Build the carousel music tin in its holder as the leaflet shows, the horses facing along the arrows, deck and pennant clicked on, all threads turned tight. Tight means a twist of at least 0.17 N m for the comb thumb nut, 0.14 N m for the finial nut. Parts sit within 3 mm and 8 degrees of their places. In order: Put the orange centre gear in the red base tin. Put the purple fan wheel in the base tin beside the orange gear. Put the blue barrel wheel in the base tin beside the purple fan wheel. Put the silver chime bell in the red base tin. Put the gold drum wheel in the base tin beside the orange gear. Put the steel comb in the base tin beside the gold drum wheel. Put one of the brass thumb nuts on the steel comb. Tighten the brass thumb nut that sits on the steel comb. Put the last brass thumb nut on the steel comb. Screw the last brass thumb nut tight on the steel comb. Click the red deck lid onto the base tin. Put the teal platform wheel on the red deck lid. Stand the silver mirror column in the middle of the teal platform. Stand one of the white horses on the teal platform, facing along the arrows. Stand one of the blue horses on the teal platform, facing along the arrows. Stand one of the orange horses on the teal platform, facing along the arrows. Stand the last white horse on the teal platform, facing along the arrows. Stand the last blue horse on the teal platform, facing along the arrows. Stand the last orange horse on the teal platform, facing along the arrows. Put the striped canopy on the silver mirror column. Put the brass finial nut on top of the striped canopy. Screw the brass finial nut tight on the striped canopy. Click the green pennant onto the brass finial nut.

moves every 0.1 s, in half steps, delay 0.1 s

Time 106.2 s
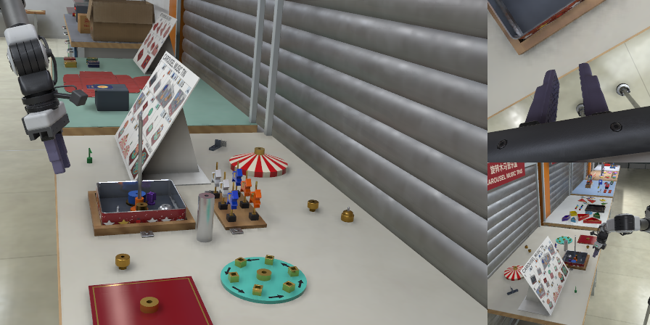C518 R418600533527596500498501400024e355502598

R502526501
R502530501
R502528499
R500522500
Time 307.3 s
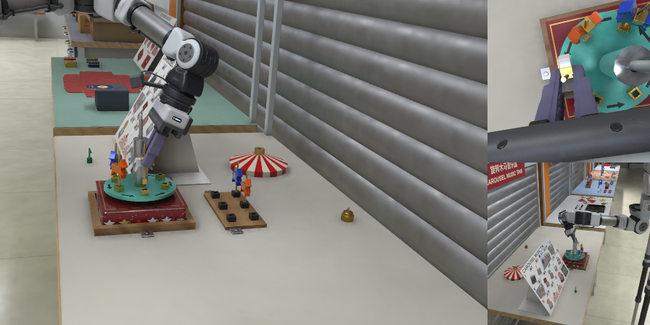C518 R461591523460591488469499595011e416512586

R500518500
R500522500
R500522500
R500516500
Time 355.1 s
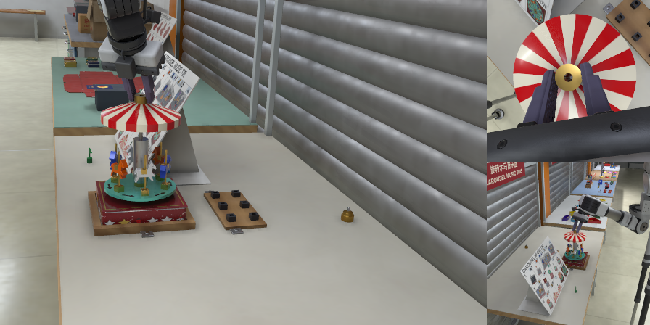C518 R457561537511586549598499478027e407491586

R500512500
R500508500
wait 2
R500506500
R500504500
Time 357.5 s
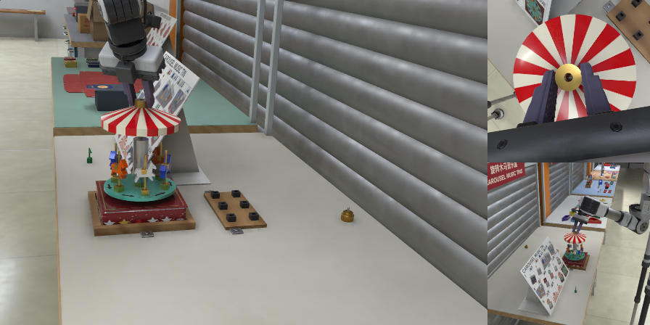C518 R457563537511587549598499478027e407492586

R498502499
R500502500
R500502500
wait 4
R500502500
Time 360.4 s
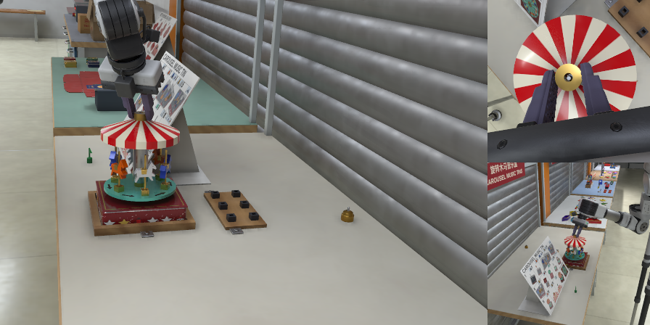C518 R457569537512586549598499478027e409495586

hold
R499502498
hold
R501502498
hold
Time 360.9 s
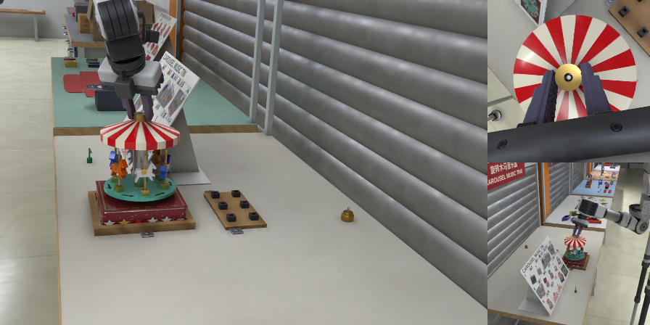C518 R457570537512586549598499478027e409495586

R502500499
hold
R502500501
R501498502
hold
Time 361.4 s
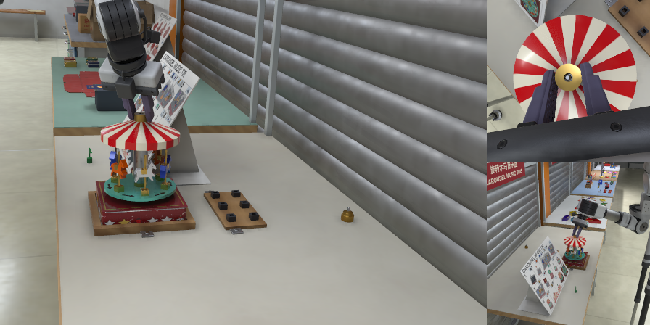C518 R457570537511586549598499478027e410495586

hold
R500500500
R498502499
R498504499
hold
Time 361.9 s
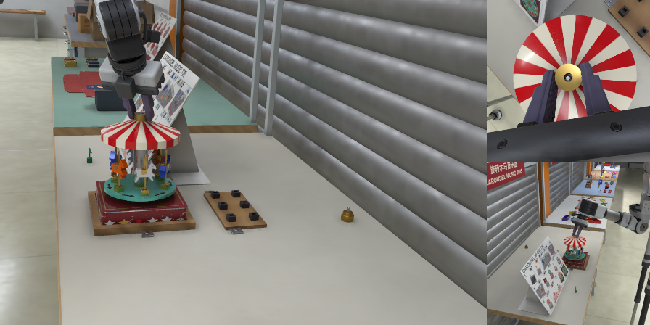C518 R457570537512586549598499478027e409495586

hold
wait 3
R500502500502500499500
hold
hold
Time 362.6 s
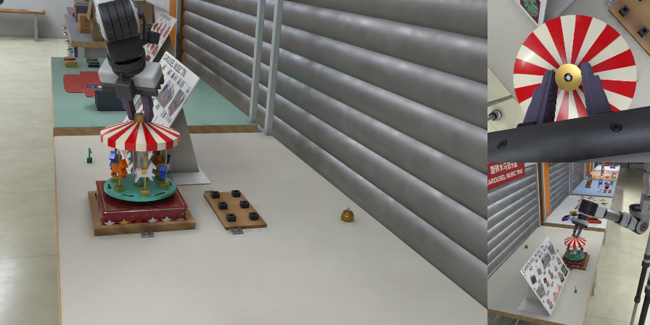C518 R457570537512586549598499478027e410495586

hold
R502502501
R502504501
R500508500
R500510500
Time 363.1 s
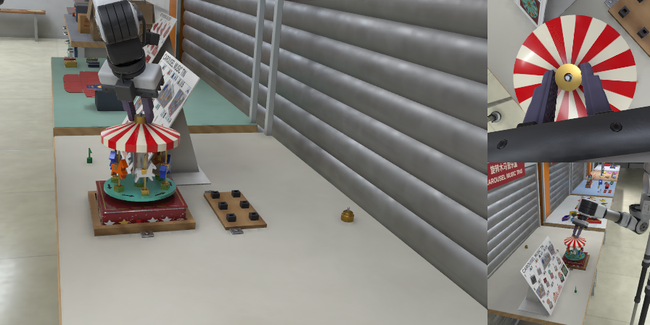C518 R457571537512586550598499478027e410495585

R500510500
R500506500
hold
hold
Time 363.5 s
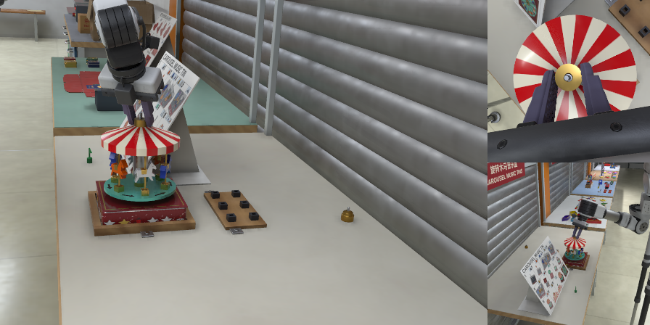C518 R457573537512586550598499478027e411496585

R500502500500500500510
R500502500500500500508
hold
hold
hold
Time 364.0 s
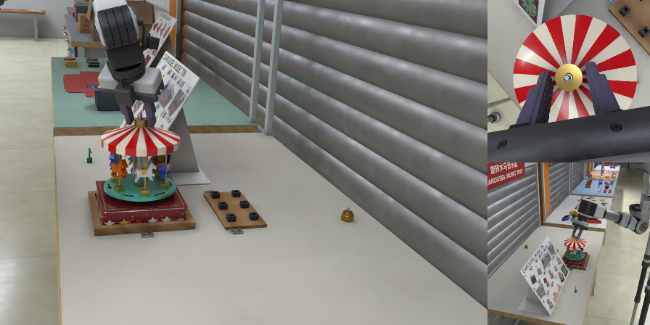C518 R457573537512586550598499478037e411496585

hold
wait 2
R499494498
R498486493500498500500
R500474485499496502500
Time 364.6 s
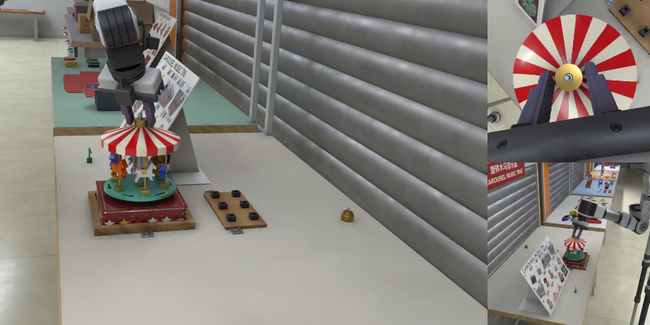C518 R457573537512586550598499478035e411496585

R506466479496492501500
R520464475491484502500
R537468473487476500511
R560480480485466502500
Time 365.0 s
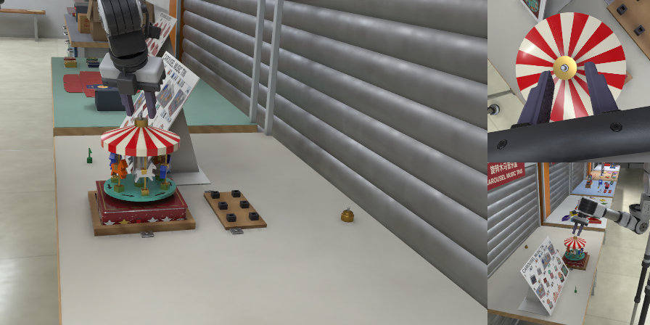C518 R458567533509587548599499484035e412494583

R579492488481460501500
R588510499482454499500
R590524506482452497500
R587532509485454495500
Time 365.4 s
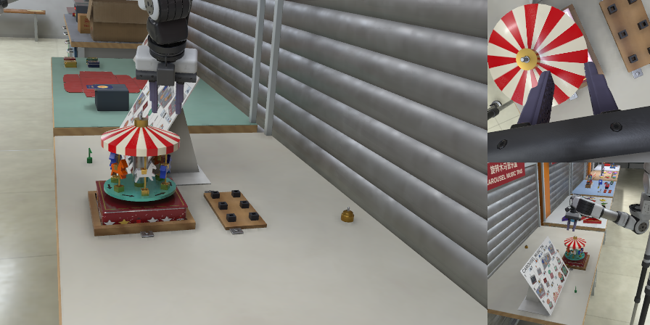C518 R472565530496593538599500511035e418498579

R581530509485458495500
R560524508489470495500
R538516505493480496500
R518508501
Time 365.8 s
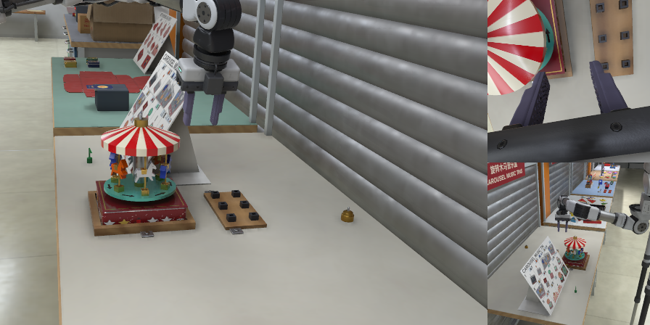C518 R488571532488596526592501539046e424506575

hold
hold
hold
B501500500
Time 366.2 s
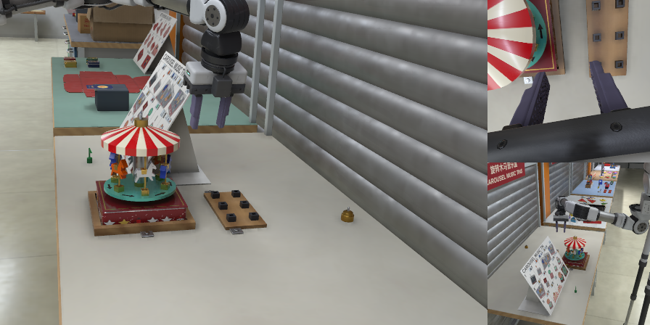C518 R490572532488596524591500542046e425507574

B508500500
B522500500
B538500500
B551500500
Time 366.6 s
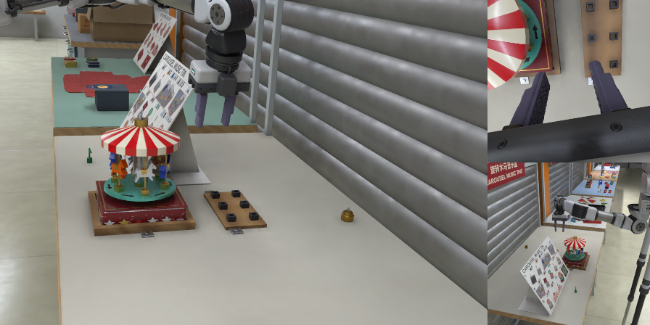C518 R494571533489596524591500542046e428507575

B559500500
B563500500
R500500500 B562500500
B555500500
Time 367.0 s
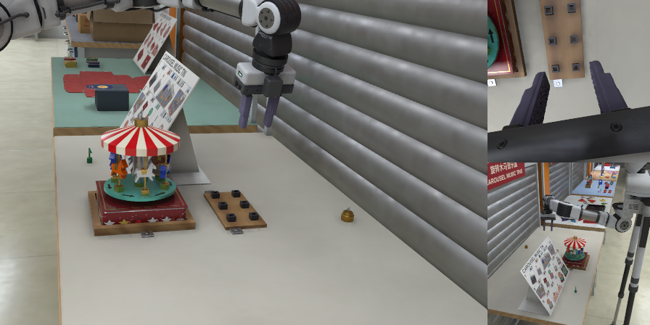C518 R517571540489596524591500542046e450507582

B544500501
B530500501
B514500500
hold
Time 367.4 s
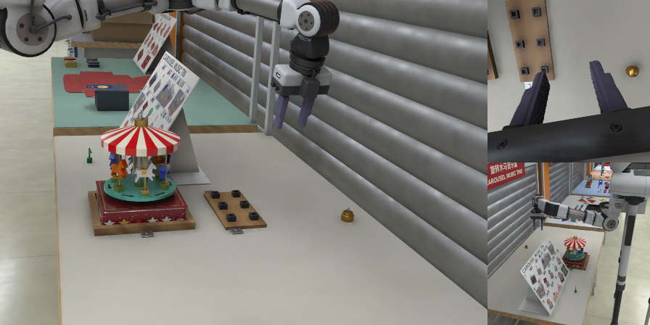C518 R533572545488596524591500542046e468507587

hold
hold
hold
hold
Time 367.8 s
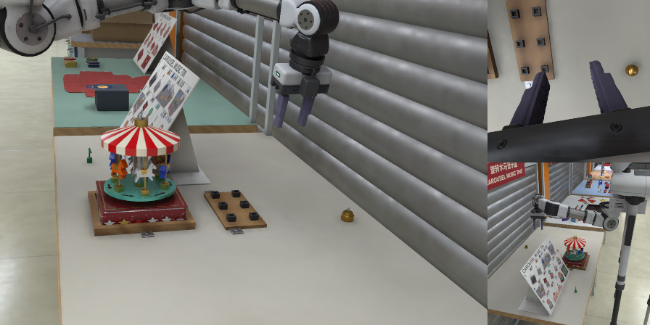C518 R533571545489596524591500542046e468507587

hold
hold
hold
R511512499498494499500
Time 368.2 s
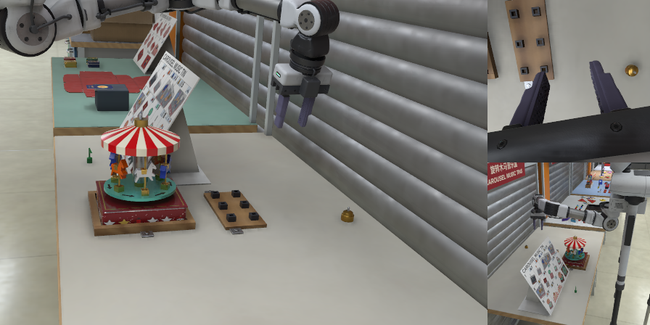C518 R533572545489596524591500542046e468507587

R523526499496488499500
R545550497491478495500
R562566495490468493500
R575580495486462490500
